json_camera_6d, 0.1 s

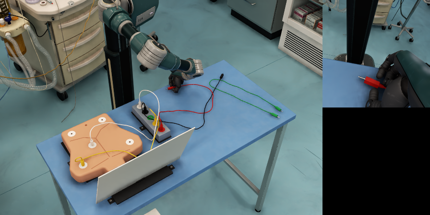R 56 -93 2041, -29 79 54, -33 -61 72, 11, tips 18 28 106, 18 65 106, 7 43 74, -10 40 66, -22 39 60. Base. Camera 1340, -1 -72 -69
{"arm": {"position": [0.056, -0.093, 2.041], "rotation": [-0.896, -0.029, -0.442, -0.333, -0.614, 0.716], "gripper": 0.011, "thumb": [0.018, 0.028, 0.106], "index": [0.018, 0.065, 0.106], "middle": [0.007, 0.043, 0.074], "ring": [-0.010, 0.040, 0.066], "little": [-0.022, 0.039, 0.060]}, "base": [0.000, 0.000, 0.000]}

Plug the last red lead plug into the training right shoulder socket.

{"arm": {"position": [0.056, -0.091, 2.041], "rotation": [-0.896, -0.031, -0.442, -0.334, -0.609, 0.719], "gripper": 0.006, "thumb": [0.018, 0.033, 0.106], "index": [0.018, 0.062, 0.108], "middle": [0.007, 0.044, 0.074], "ring": [-0.010, 0.040, 0.066], "little": [-0.021, 0.039, 0.059]}, "base": [0.000, 0.000, 0.000]}
